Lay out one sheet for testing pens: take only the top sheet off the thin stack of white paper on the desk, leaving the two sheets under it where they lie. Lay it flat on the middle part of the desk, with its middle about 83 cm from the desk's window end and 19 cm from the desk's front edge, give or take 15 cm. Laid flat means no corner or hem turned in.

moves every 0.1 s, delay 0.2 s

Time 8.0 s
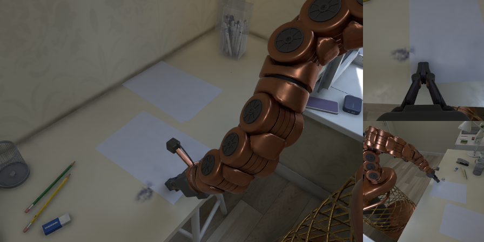C545 R497666356451578538562500578000e553573365

R499486496
R500487500
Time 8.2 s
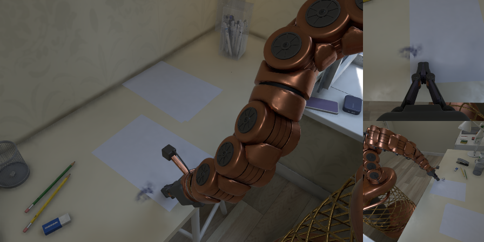C545 R495666352452579539563500577000e550572360

hold
hold
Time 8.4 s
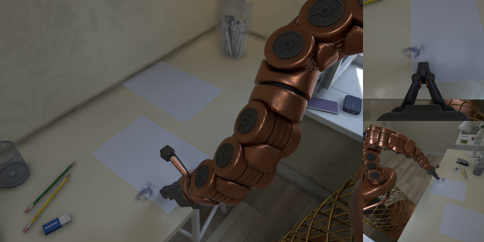C545 R495664351452578539563500577000e551570359

hold
R505490499500500500540
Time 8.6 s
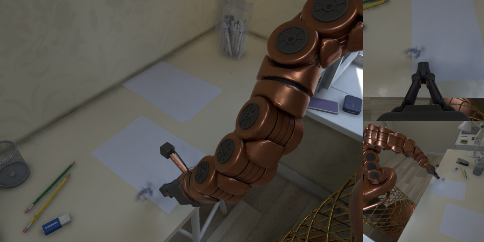C545 R495661351452578539563500577000e551569359

R510479498500500500540
R514469498499500500540e505456489
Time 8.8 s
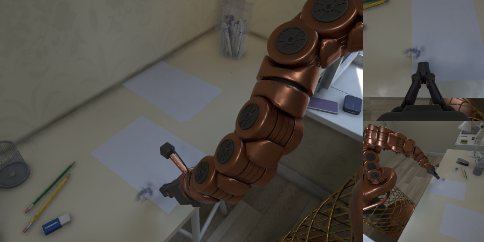C545 R495661351452578539563500577000e551569359

R516464498499500500540e507449486
R520455500500501499540
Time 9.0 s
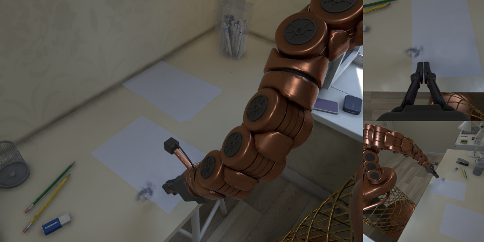C545 R498656350452579539563500577005e554567361

R520457499500501499540
R516467498500500499540e521472499
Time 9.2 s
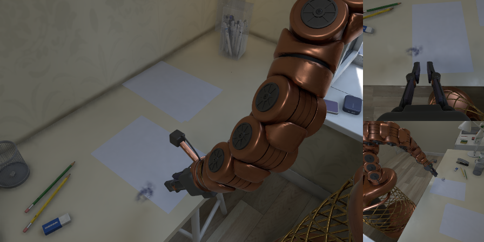C545 R502647350452578539563501577021e555557358

R514471499500500500540e517468491
R510478500500501500537e512474491
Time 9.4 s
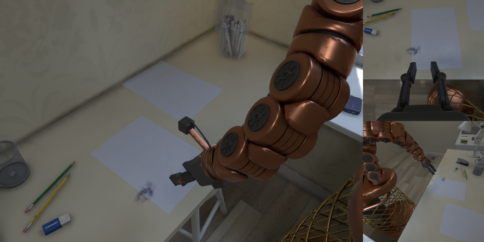C545 R506639349452579539563500577039e561549358

R506484499
R503491500
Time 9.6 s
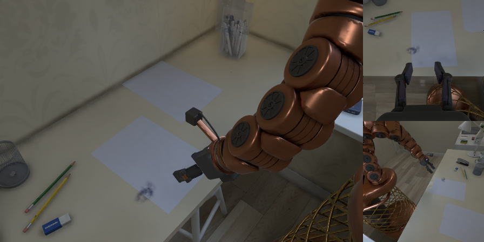C545 R509633349452579539563500577057e565542357

hold
hold
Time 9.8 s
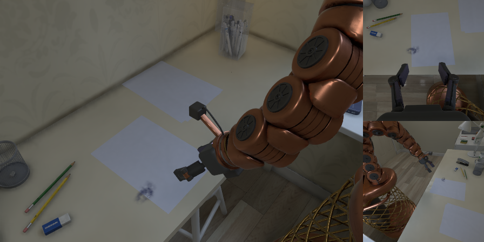C545 R510630349452579539564500577074e567538356

hold
hold
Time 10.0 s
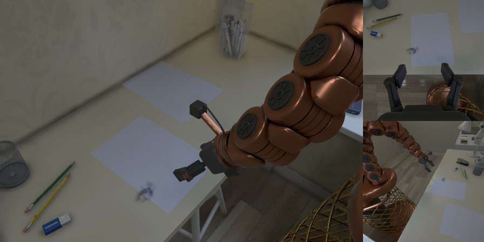C545 R510630349452579539564500577080e567538356

hold
hold
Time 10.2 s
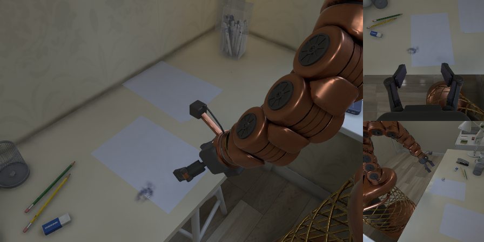C545 R510630349452579539564500577080e567538356

hold
hold
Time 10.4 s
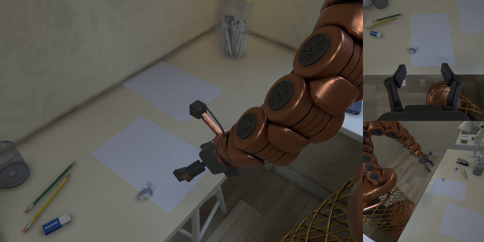C545 R510630349453579539564500577080e567538356

hold
hold
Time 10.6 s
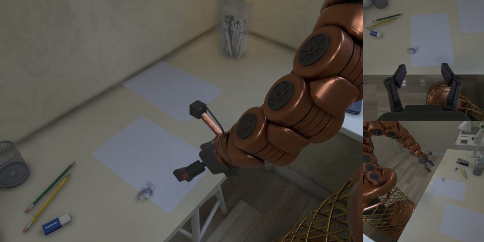C545 R510630349453579539564500577080e567538356

done
